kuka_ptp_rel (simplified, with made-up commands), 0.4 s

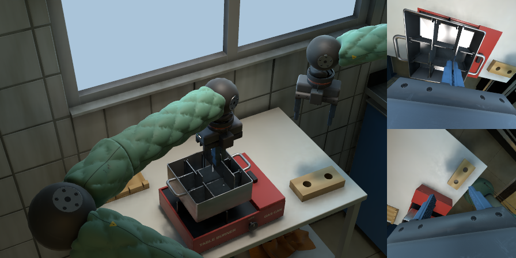R joints 132 30 -122 108 -57 73 -80, 705 -69 1063, 0 0 -100, -61 -79 0, 80. L joints 124 50 -115 116 110 -83 68, 676 226 1026, 0 0 -100, 14 -99 0, 2. Torso joints 538. Camera -254 630 1985, 72 -26 -64, -35 -94 -1

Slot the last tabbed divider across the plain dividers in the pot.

L: PTP_REL {A1 -0.74, A2 0.03, A3 -0.16, A4 0.27, A5 -0.75, A6 0.58, A7 0.27}
L: GRIP(0.1)
